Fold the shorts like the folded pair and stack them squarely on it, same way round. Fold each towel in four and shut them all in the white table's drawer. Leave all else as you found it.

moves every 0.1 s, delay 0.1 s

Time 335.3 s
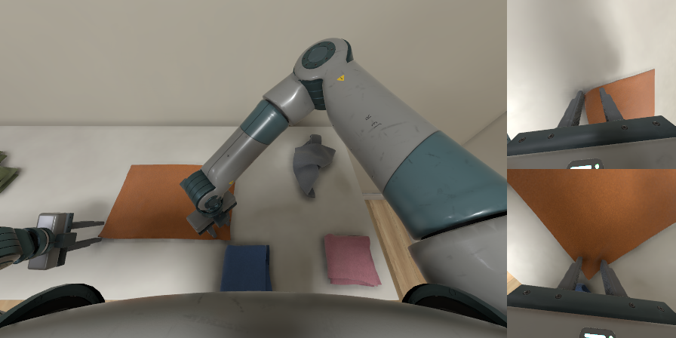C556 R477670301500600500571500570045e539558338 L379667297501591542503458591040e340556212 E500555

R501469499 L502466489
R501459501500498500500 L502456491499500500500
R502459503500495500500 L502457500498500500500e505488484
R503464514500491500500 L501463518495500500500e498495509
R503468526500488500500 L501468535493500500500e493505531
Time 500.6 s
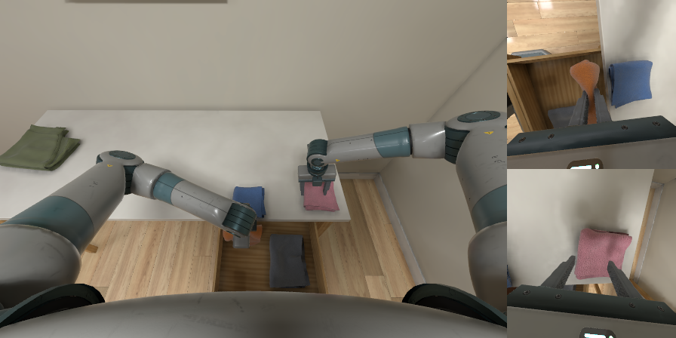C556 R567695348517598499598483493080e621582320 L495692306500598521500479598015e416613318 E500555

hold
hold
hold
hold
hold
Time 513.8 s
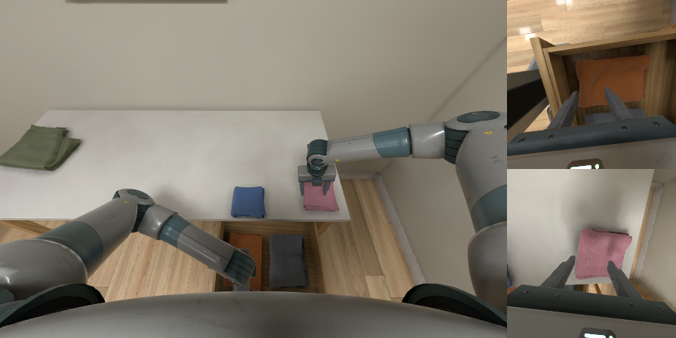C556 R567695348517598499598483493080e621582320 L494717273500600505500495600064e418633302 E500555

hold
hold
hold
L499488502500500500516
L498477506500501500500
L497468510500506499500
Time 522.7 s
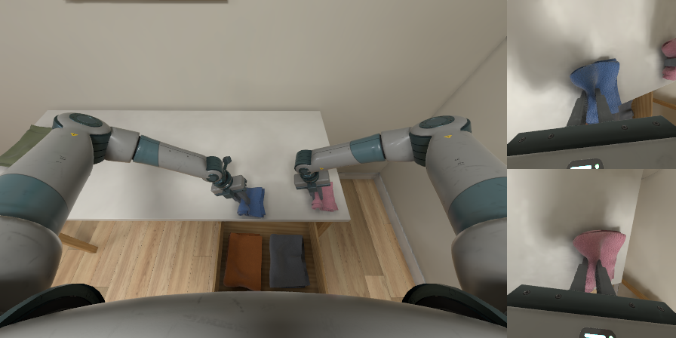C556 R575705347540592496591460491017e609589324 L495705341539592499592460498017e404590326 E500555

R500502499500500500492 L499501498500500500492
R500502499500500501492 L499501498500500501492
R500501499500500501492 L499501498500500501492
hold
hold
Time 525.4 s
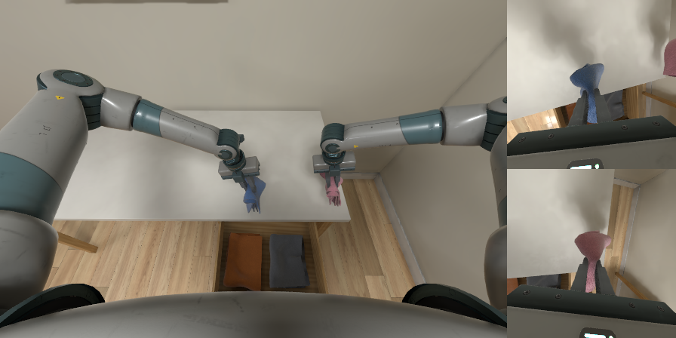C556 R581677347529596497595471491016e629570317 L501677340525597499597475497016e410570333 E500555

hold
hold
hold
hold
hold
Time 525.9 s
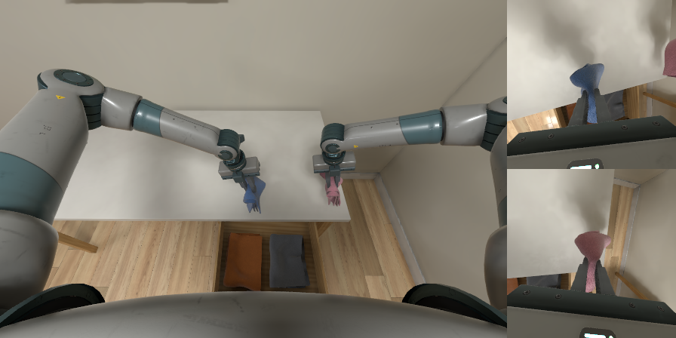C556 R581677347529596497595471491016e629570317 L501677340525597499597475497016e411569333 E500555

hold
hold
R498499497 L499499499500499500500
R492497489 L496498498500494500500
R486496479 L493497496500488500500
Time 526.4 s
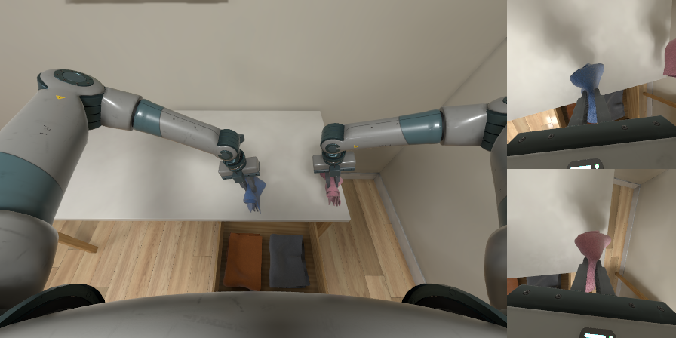C556 R581677346529596497595471491016e629570317 L501677341525597499597475498016e410570333 E500555

R481494471500499500500 L490497495500483501500e491501497
R479494467 L489497494500480501500
R479495466 L489497494499479501500
R479496466500499501500 L489497494499479500500
R480497467500498501500e490504506 L490497494499479500500
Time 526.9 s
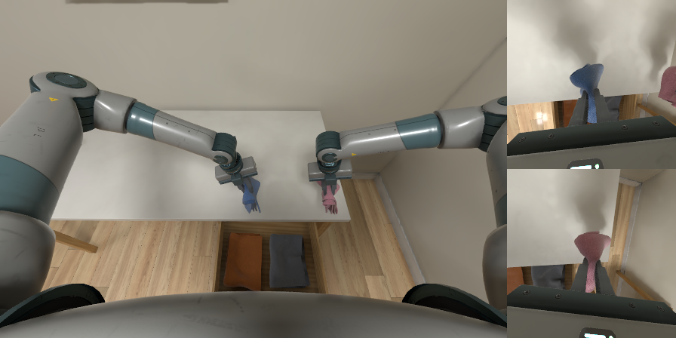C556 R574675335529596498595471492016e627571318 L498676339524597505595476521015e406571332 E500555

R480498466e488505507 L489497494500479500500
R480499465e487508507 L490497494500479500500
R479500464499499500500 L489497494500479501500
R479500464 L490498494499480501500
R480500464500498500500 L490498494499479501500
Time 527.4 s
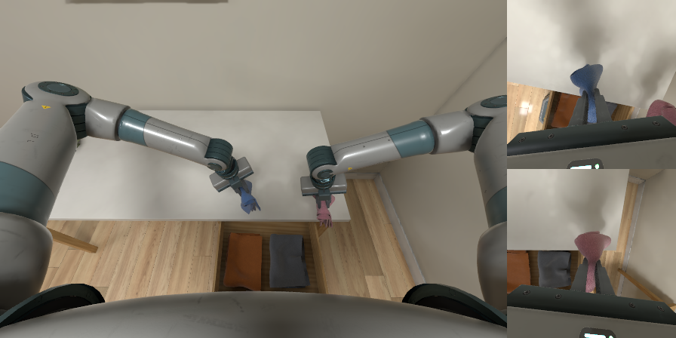C556 R566675321529596498596471494016e623575321 L494675337521597511585476547015e402575329 E500555

R480501464 L490498494500479500500
R480501464e481515508 L490497494500479500500
R481501465499499500500e480515508 L490497494500479500500
R483502466499498500500e480515507 L490497494500479500500
R485502467e482515506 L490498494499479501500
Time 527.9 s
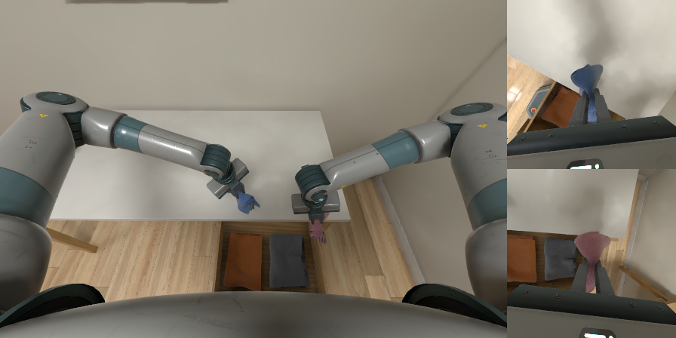C556 R558675307529596499596471495016e615582324 L490674335517597516568477570015e399579327 E500555

R486504468 L490498494500480501500
R488509468 L490498493499480501500
R489516469500498501500 L490497493500479500500
R491524470 L491497493500479500500
R492529474 L491498493500479500500
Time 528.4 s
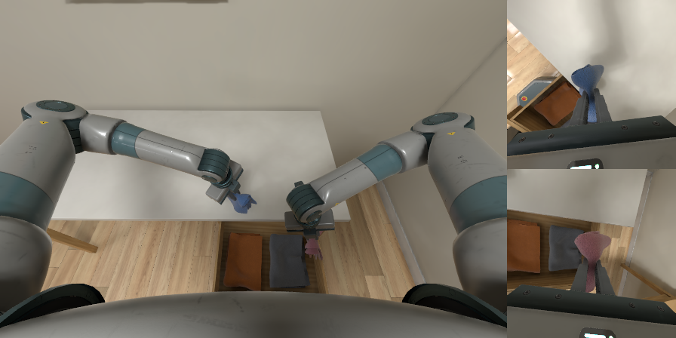C556 R553679294529596499596471497016e608592324 L486673333511598519546478586015e397583325 E500555

R495532481500498500500e488527494 L491498494499479501500
R497533489e491522494 L491498493499479501500
R499534495e494518494 L491498493500479501500
R500536497500498501500e497518491 L490498493500479501500
R500538498e497518491 L490498493500479500500
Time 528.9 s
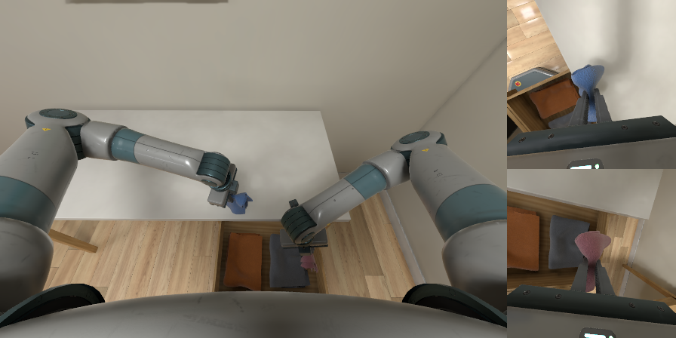C556 R551693289529596499596471499016e604602321 L482673330505598521520479596015e397587324 E500555

R500537498 L491497493500480500500
R500527498 L494498494500486500500
R500514499500499500500
hold
hold
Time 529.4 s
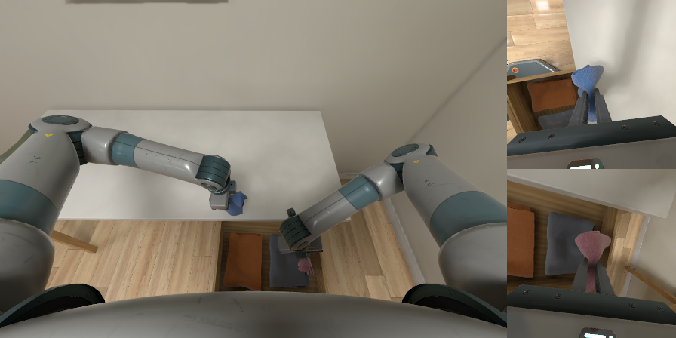C556 R551704288529596500596471500016e603607319 L479672329500598521500479598015e397589323 E500555

hold
hold
hold
hold
hold
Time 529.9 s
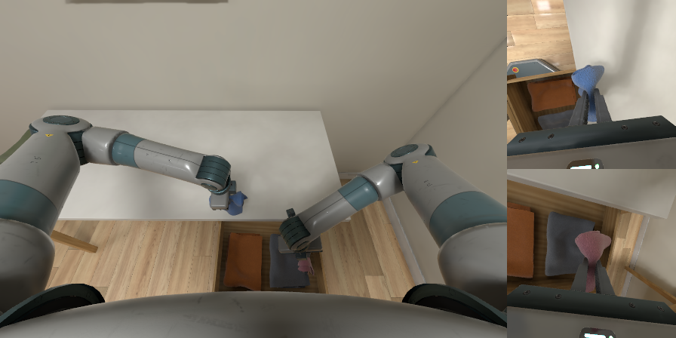C556 R551704288529596500596471500016e603607319 L479672328500598521500479598015e397589323 E500555

hold
hold
hold
hold
hold
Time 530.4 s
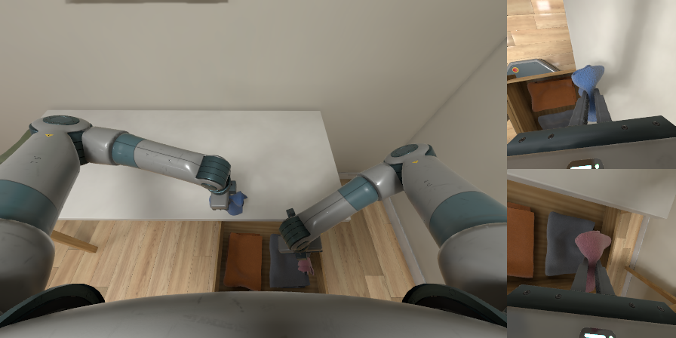C556 R551704288529596500596471500016e603607319 L479672328500598521500479598015e397589323 E500555

hold
hold
hold
R507503499
R513507499
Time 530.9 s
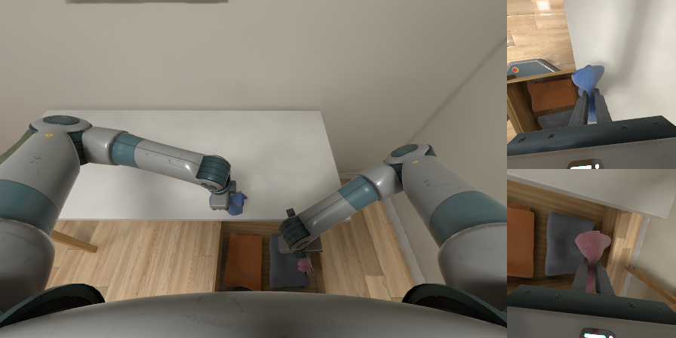C556 R551704288529596500596471500016e603607319 L479672329500598521500479598015e397589323 E500555

R519510499
R520510499 L500499499
R515507499
hold
hold
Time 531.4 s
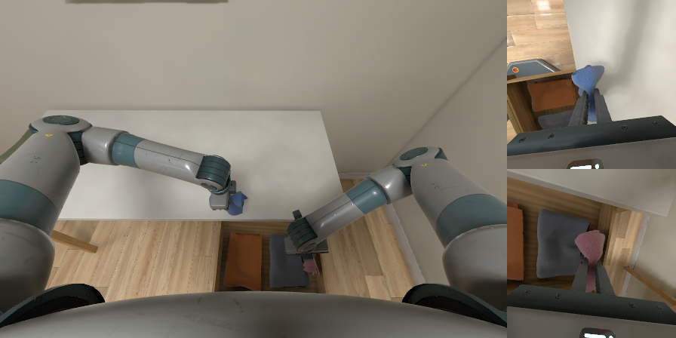C556 R558708288529596500596471500016e609607316 L479672329500598521500479598015e397589323 E500555

hold
hold
hold
hold
hold
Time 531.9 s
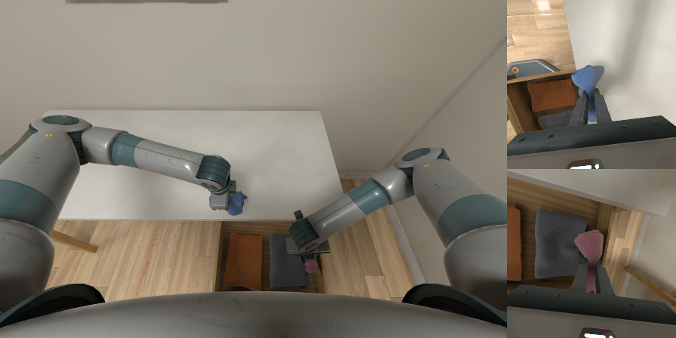C556 R558708288529596500596471500016e609607316 L479672329500598521500479598015e397589323 E500555

hold
hold
hold
R499506499
R497512499500499501500e495505499
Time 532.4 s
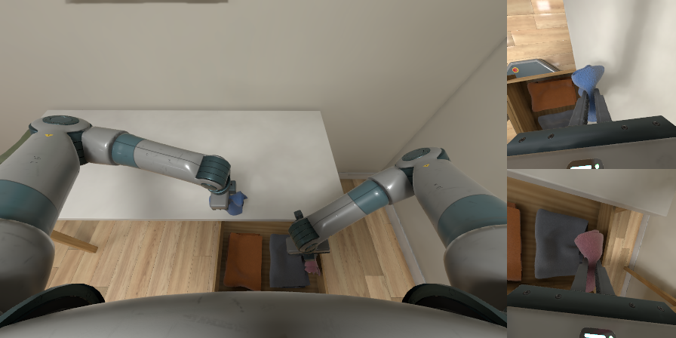C556 R558708288529596500596471500016e609607316 L479672329500598521500479598015e397589323 E500555

R495516499e493507499
R492514499e491507500
R488512499e490508500
R485509499500500502500e488508501
R482508499e486508502
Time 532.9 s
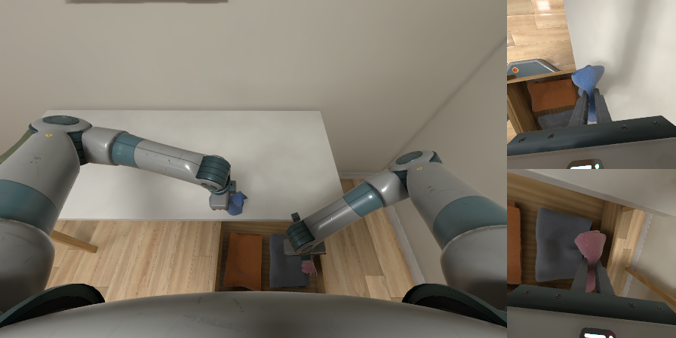C556 R555714288528596500596472500016e605611315 L479672329500598521500479598015e397589323 E500555

R481507499e485508502
R481507499e484509501
R482508499501499502500e484508501
R483509499e485508501
R483509499
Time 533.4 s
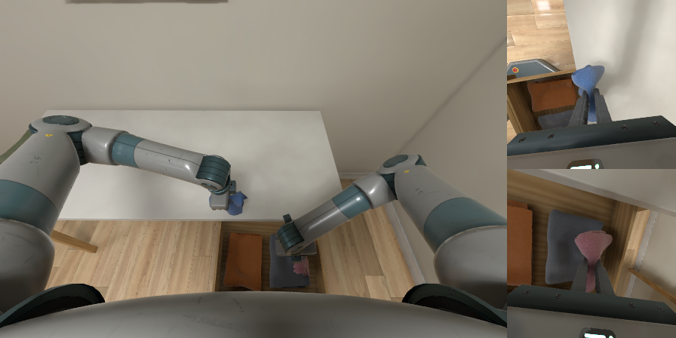C556 R548718288527596500596473500016e599614316 L479672329500598521500479598015e397589323 E500555

R483509499
R484509499500500502500
R484510499
R485511499
R485512499
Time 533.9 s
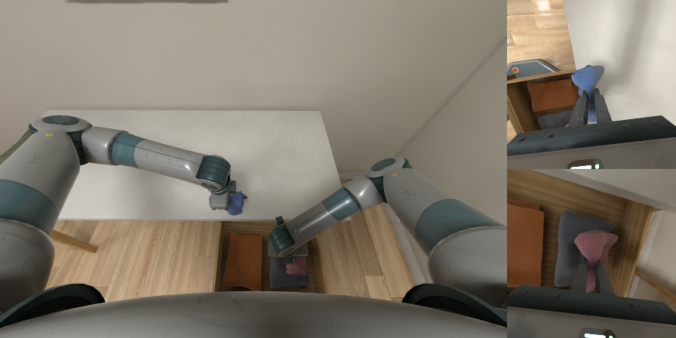C556 R541722288525597500597475500016e594618315 L479672329500598521500479598015e397589323 E500555

R486512500500499502500
R490508499
R495504499
hold
hold
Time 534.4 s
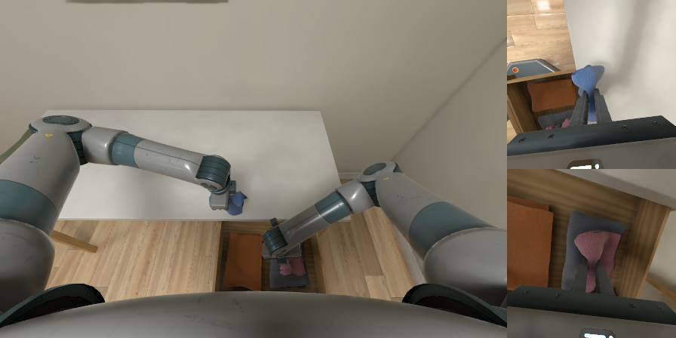C556 R537726288524597500597476501016e591620314 L479672329500598521500479598015e397589323 E500555

hold
R500499500500500500500
R500500500
R499502500500500501500
R498504499
R497505499500500502500
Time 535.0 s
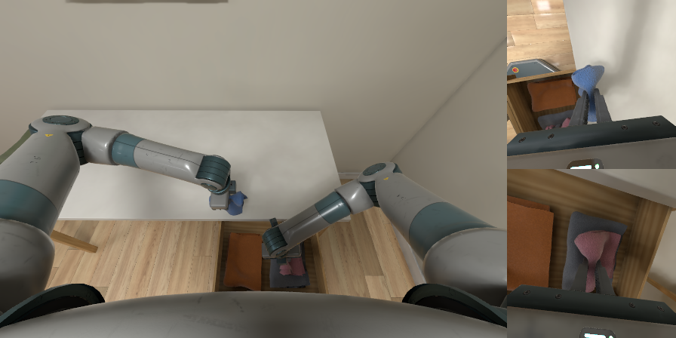C556 R537726288524597500597476500016e591621314 L479672329500598521500479598015e397589323 E500555

R497506500500500502500
R496506500500500503500
R497505500
R498503499
hold
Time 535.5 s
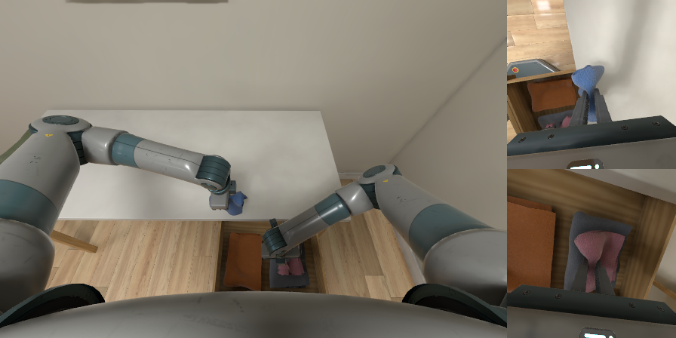C556 R535729288521598500598479500016e591622313 L479672329500598521500479598015e397589323 E500555

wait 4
R500500499
hold
hold
R494499499500500504540
R488498500500500507540e506496501
R483496500500500510540e509496500
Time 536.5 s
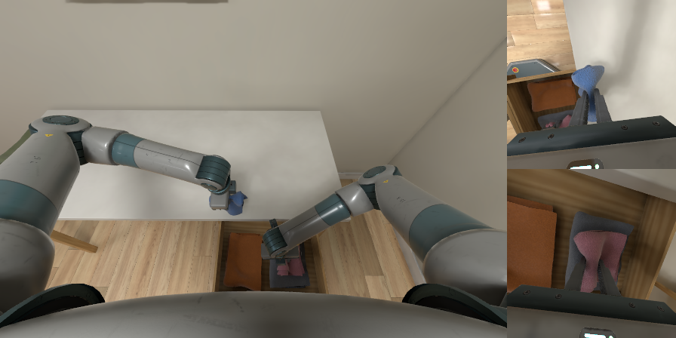C556 R534729288519598500598481500056e592622313 L479672329500598521500479598015e397589323 E500555

R482496500501500511522e509496500
R487496499
R493498499500500505500
R497499499500500502500
hold
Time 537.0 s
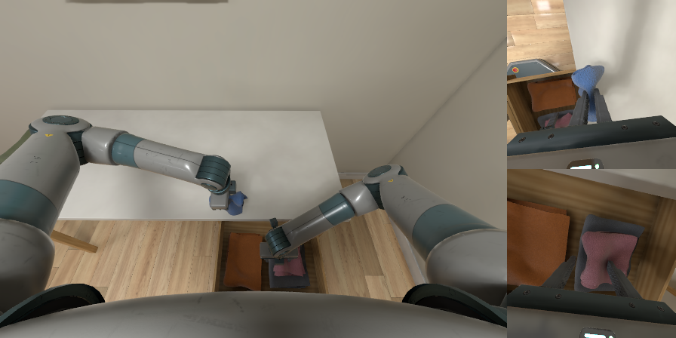C556 R529728288509600500600491500078e594621313 L479672329500598521500479598015e397589323 E500555

hold
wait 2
R498488499
R496477499
R495467500
R497465500e502483512
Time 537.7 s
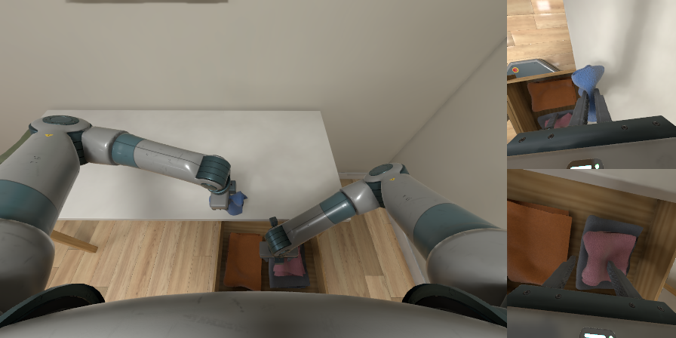C556 R528722288508600500600492500078e594619314 L479672329500598521500479598015e397589323 E500555

R501464499
R504466499
R504475499
hold
hold
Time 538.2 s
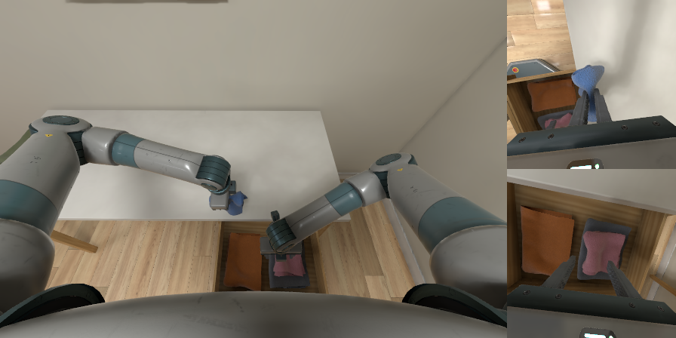C556 R529711289508600500600492500078e596613317 L479672329500598521500479598015e397589323 E500555

hold
hold
R508511494500500502472
R517522488500500505500
R525532483500500506500e533509478
R526532484500500507500e533508477
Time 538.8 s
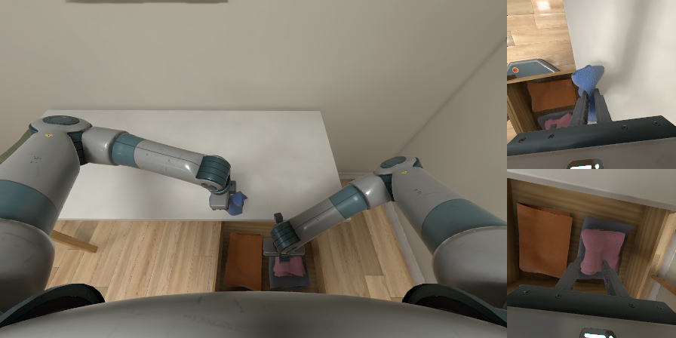C556 R533716286505600500600495500050e603616313 L479672328500598521500479598015e397589323 E500555

R519523488
R510512493
hold
hold
hold
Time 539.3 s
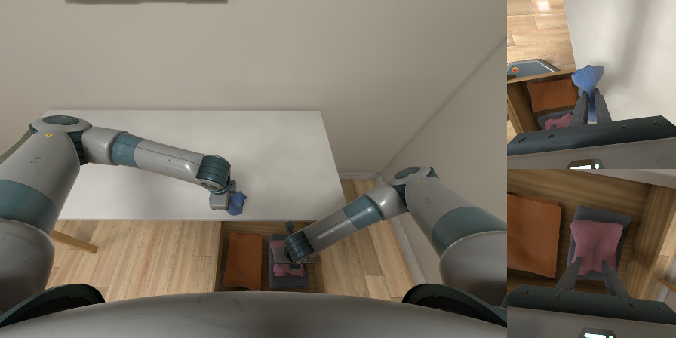C556 R537722283500600500600500500050e608617309 L479672329500598521500479598015e397589323 E500555

hold
hold
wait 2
R500501499
R500503500
R500506499
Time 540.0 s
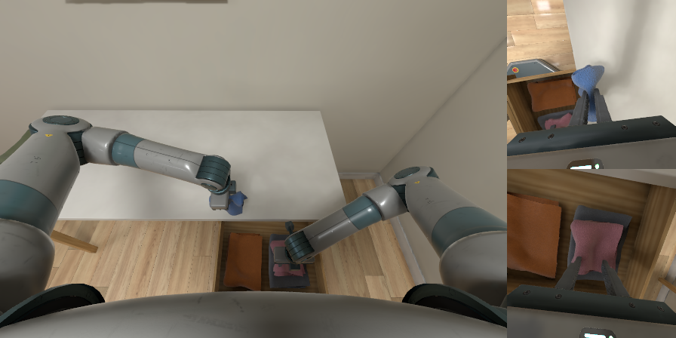C556 R537722283501600500600499500050e608617309 L479672329500598521500479598015e397589323 E500555

R500507499
R500507499
R500507499
R500507499
R500507499
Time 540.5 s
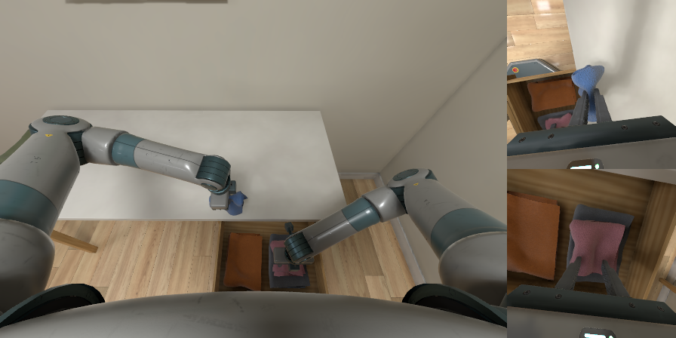C556 R537725283500600500600500500050e608619308 L479672329500598521500479598015e397589323 E500555

R500507499
R500507499
R500507499
R500507500e497500502
R500507500
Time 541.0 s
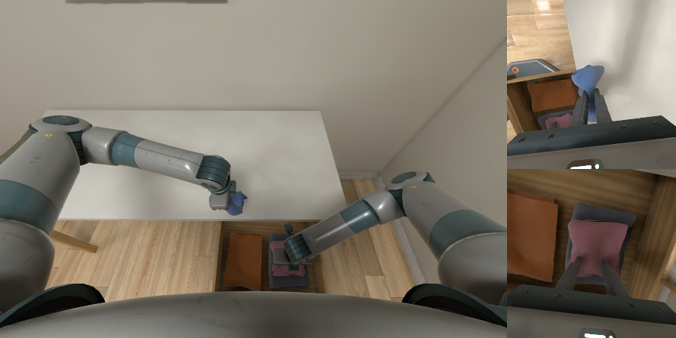C556 R537728283500600500600500500050e607620307 L479672329500598521500479598015e397589323 E500555

R500507499
R500506499
R500498499
hold
hold
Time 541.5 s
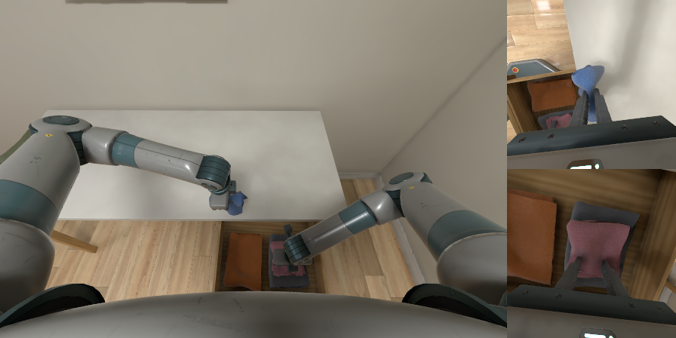C556 R537730283500600500600500500050e607620307 L479672329500598521500479598015e397589323 E500555

hold
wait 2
R499500499500500500508
R497500499
hold
R497500499
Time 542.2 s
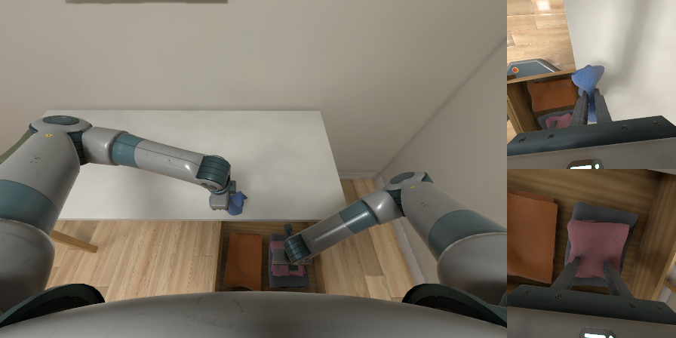C556 R537729283500600500600500500058e606621307 L479672329500598521500479598015e397589323 E500555

hold
hold
hold
hold
R500483499 L505499491
R500466499e507484509 L510499482
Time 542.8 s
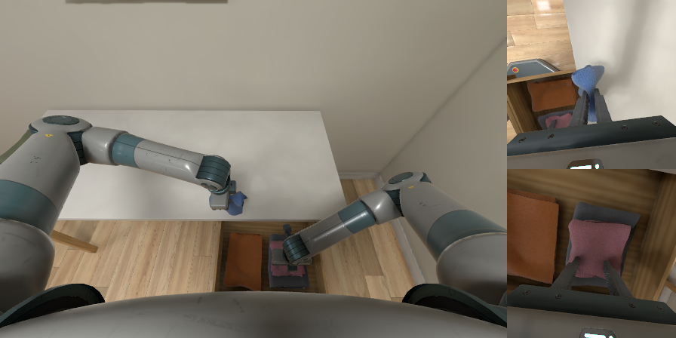C556 R536729283500600500600500500058e606621307 L479672329500598521500479598015e397589323 E500555

R500453500e510478513 L514500475
R502450500e510475514 L515501473
R507450501e514473512 L514501475
R512449502e518470511 L513501477
R519451505500498500500e524465509 L513502477
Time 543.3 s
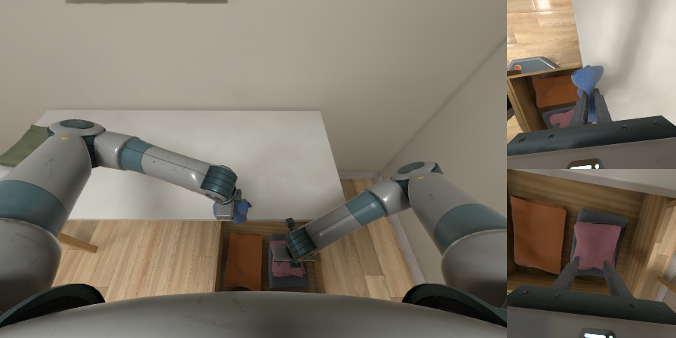C556 R537711284500600500600500500058e611611312 L485673320500598521500479598015e404594324 E500555

R524454506500496500500e528462507 L512503479
R528459508500493500500e530459504 L512505480
R530463510500491500500e536463495 L512508480
R532468513500489500500e540465488 L512514479
R534471515500488500500e540464485 L512518481
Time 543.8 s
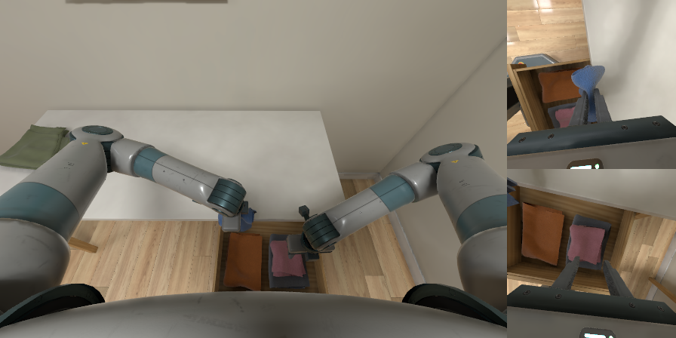C556 R547693287500600500600500508058e625596312 L490675311500598521500479598015e411600324 E500555

R537474518500488499500e541463482 L511521483
R539475521500488499500e544464475 L508523486
R541477524500488500500 L506524491
R541478526500487500500 L503524495
R542480527500487500500 L502523497
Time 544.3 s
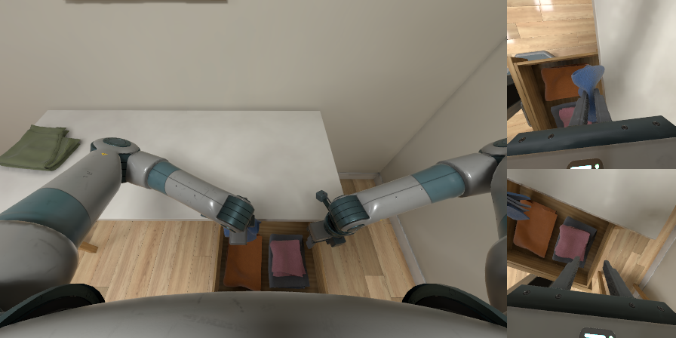C556 R563683296500600500597500525058e642581302 L493684306500598521500479598015e416608322 E500555

R541481529500488500500 L501523499
R540482530500488500500e528470470 L500524500
R538482530500488500500e524477470 L500525501
R536483531500488499500e519479476 L500526501
R534483533501487499500 L500526502
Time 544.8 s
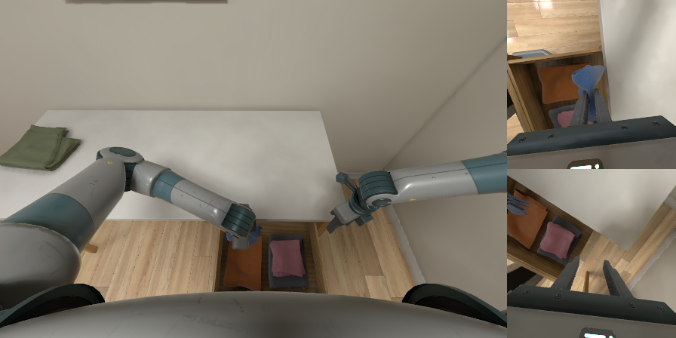C556 R580676308499600500591501542058e654568290 L494695306500598521500479598015e416613319 E500555

R532484536501487500500 L500528502
R530486535501488500500 L499527503
R521490526500492500500 L499519502
L499510501
hold
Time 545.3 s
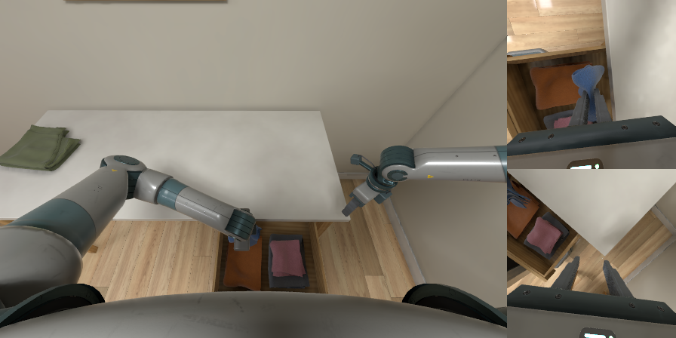C556 R592670322499600500583501556058e657562285 L494705307500598521500479598015e416617316 E500555

hold
hold
hold
hold
R498499499
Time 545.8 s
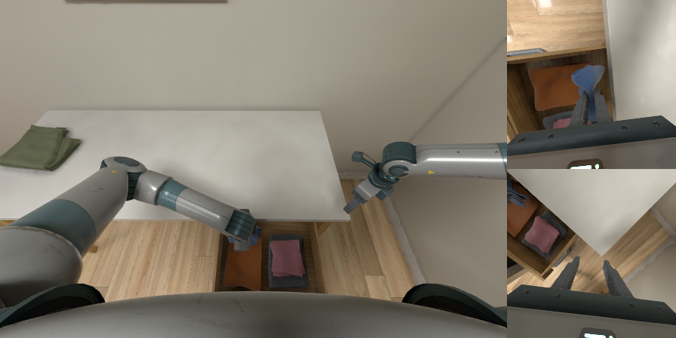C556 R592670322499600500583501556058e657562285 L494706307500598521500479598015e416617316 E500555

hold
hold
hold
hold
hold
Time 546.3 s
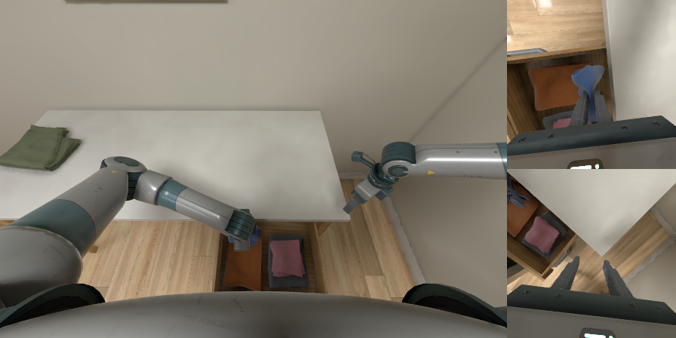C556 R592670322499600500583501556058e657562285 L494706307500598521500479598015e416617316 E500555

hold
hold
hold
hold
hold
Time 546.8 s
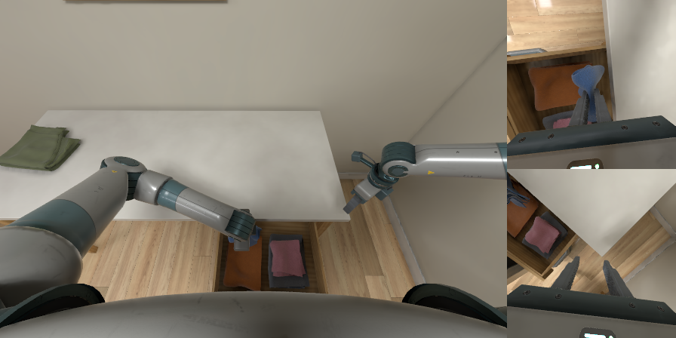C556 R592670322499600500583501556058e657562285 L494706307500598521500479598015e416617316 E500555

L499506499501499500500
L499513498502499500500
L499518497
L499517496503499499500e503508495
L499515494e503508495
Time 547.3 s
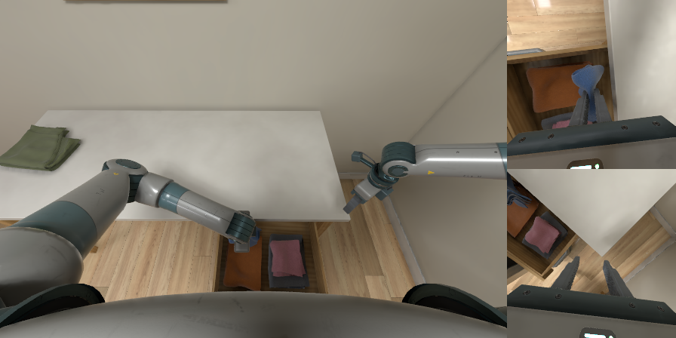C556 R592670322499600500583501556058e657562285 L494710307499597522500478597015e417620314 E500555

L499512491503499499500e503509494
L499510487503499500500e503511492
L499509483503499500500e503513490
L499508481503499500500
L499508480503499500500
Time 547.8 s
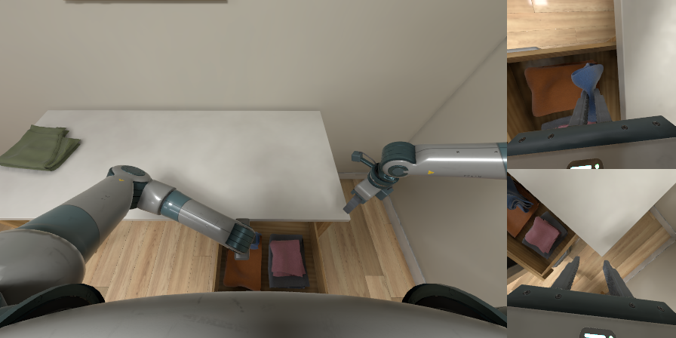C556 R592670322499600500583501556058e657562285 L494715303500597526500474597015e418624311 E500555

L499508481503499500500
L499509482503500500500
L499509483503500500500
L499509483503500499500
L499509483504499499500
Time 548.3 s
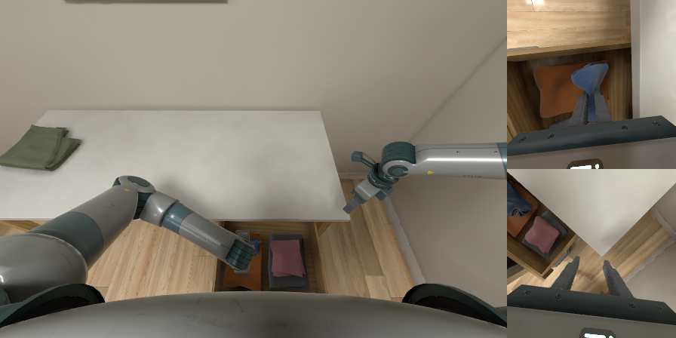C556 R592670322499600500583501556058e657562285 L494719296500596529500471596015e420629306 E500555

L499510483
L499511484503500500500
L500512485503500500500
L499512485503500500500
L499512486503499500500
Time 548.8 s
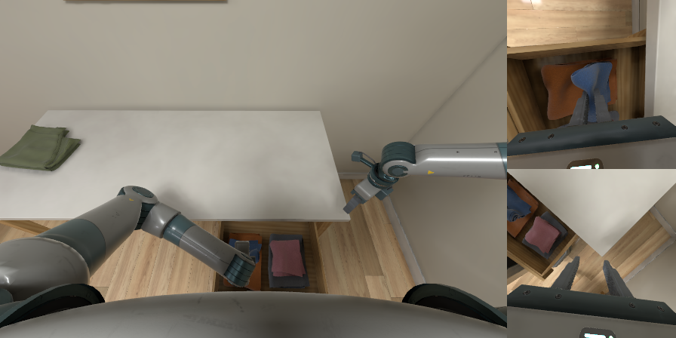C556 R592670322499600500583501556058e657562285 L494723289500595532500468595015e421635301 E500555

L499509490
hold
L499501498501500499500
hold
hold
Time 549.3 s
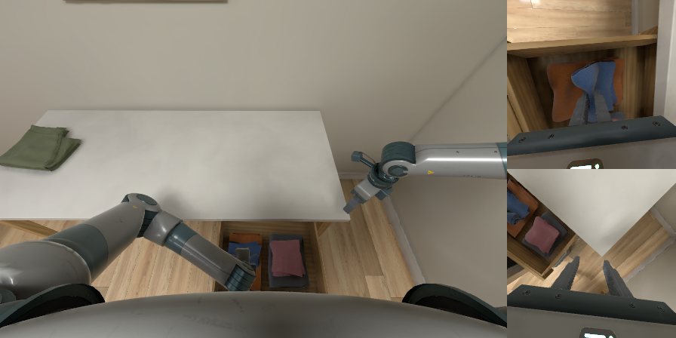C556 R592670322499600500583501556058e657562286 L494726286500594534500466594015e421637299 E500555

hold
hold
L500499493494500500540e501495506
L499499486488500500540
L500498481483500500540
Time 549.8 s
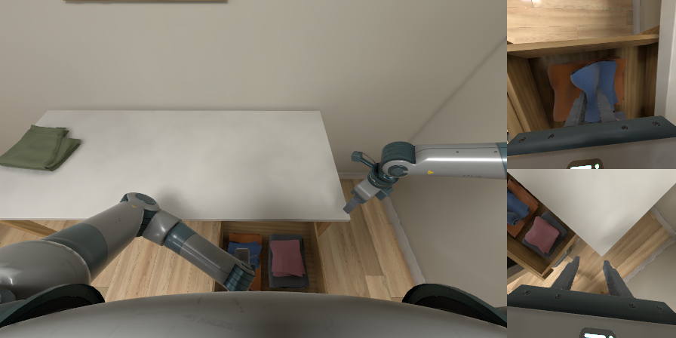C556 R592670322499600500583501556058e657562286 L494726285500596529500471596054e421636300 E500555

L499499479482500500522
L500498485487500500500
L499499491
hold
hold
